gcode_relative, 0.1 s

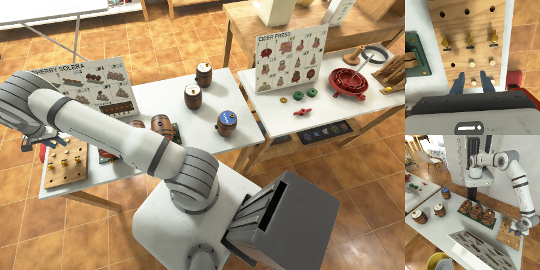R 718 181 83, 0 0 -100, 64 77 1, 36. Base. Head -55 61. Camera -38 96 833, 28 -40 -87, -82 -57 0

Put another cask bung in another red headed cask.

G91 G1 X-1.1 Y0.4 Z-4.4
